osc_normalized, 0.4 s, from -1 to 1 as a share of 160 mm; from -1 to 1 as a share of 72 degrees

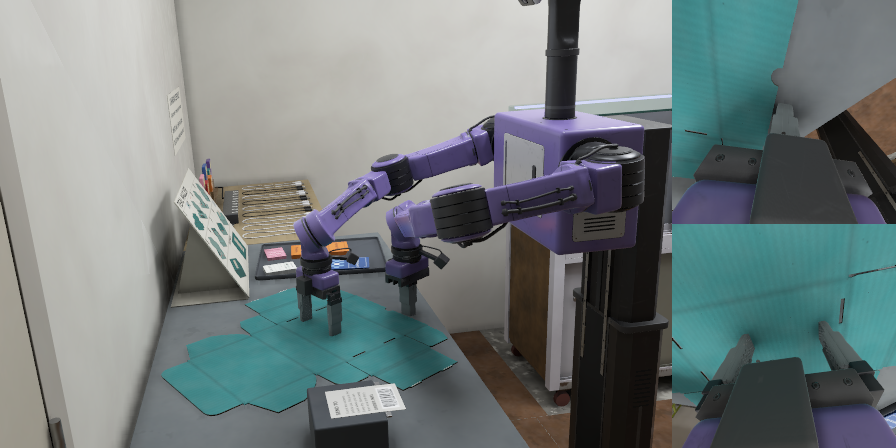R 578 -25 15, 1 0 -100, 51 -86 0, 94. L 373 -44 12, 0 0 -100, -83 -56 0, 0. Base. Camera 700 1282 624, -12 -95 -28, -99 15 -6

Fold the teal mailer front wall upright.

[0.000, 0.000, 0.000, 0.000, 0.000, 0.000, -1.00, 0.008, 0.021, 0.019, -0.127, -0.078, 0.002, 1.00, 0.000, 0.000, 0.000]
